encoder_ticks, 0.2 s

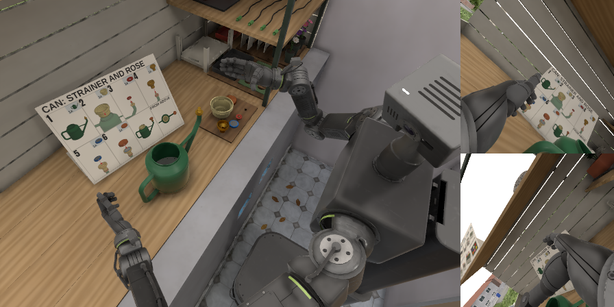R joints 27 30 -7 138 40 -54 107, 484 -103 378, 32 94 10, 95 -32 2, 81, tips 12 -27 93, 18 107 92, 3 109 92, -11 108 91, -24 101 75. L joints 67 68 -96 90 69 27 101, 604 282 153, 39 -92 0, -92 -39 0, 0, tips 54 -81 66, 20 -68 88, 4 -71 93, -11 -66 89, -26 -58 76. Torso joints 787. Base. Camera 220 442 834, 24 -54 -81, -85 -51 9
2355,2391,1964,3623,2505,1433,3260,81,12,-27,93,18,107,92,3,109,92,-11,108,91,-24,101,75,2814,2825,956,3072,2831,2360,3195,0,54,-81,66,20,-68,88,4,-71,93,-11,-66,89,-26,-58,76,787,0,0,2048

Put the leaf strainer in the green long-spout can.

2336,2497,1985,3586,2593,1418,3193,81,13,-15,99,18,100,96,3,104,94,-11,108,91,-25,102,73,2814,2825,956,3072,2831,2360,3196,0,54,-81,66,20,-68,88,4,-71,93,-11,-66,89,-26,-58,76,787,0,0,2048
